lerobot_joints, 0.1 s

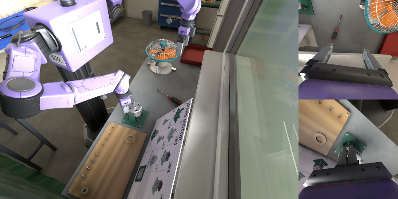R joints 96 44 61 121 -77 -79 48, 387 -136 100, 0 0 -100, -80 61 0, 8. L joints 151 1 2 93 17 -68 21, 537 236 311, 0 0 -100, 0 100 0, 94. Torso joints 828. Base. Camera 721 -513 755, -29 58 -76, 89 46 1
{"right_j1.pos": 95.9, "right_j2.pos": 44.2, "right_j3.pos": 61.3, "right_j4.pos": 121.4, "right_j5.pos": -77.0, "right_j6.pos": -79.0, "right_j7.pos": 47.7, "right_grip.pos": 9, "left_j1.pos": 150.5, "left_j2.pos": 0.6, "left_j3.pos": 2.1, "left_j4.pos": 92.9, "left_j5.pos": 16.7, "left_j6.pos": -67.7, "left_j7.pos": 21.0, "left_grip.pos": 100, "t1.pos": 828.1, "forward.pos": 0.0, "left.pos": 0.0, "turn_left.pos": 0.0}

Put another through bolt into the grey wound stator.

{"right_j1.pos": 94.4, "right_j2.pos": 43.4, "right_j3.pos": 60.5, "right_j4.pos": 120.3, "right_j5.pos": -79.1, "right_j6.pos": -77.6, "right_j7.pos": 47.5, "right_grip.pos": 0, "left_j1.pos": 150.5, "left_j2.pos": 0.6, "left_j3.pos": 2.1, "left_j4.pos": 92.8, "left_j5.pos": 16.7, "left_j6.pos": -67.7, "left_j7.pos": 21.1, "left_grip.pos": 100, "t1.pos": 828.1, "forward.pos": 0.1, "left.pos": 0.0, "turn_left.pos": 0.0}
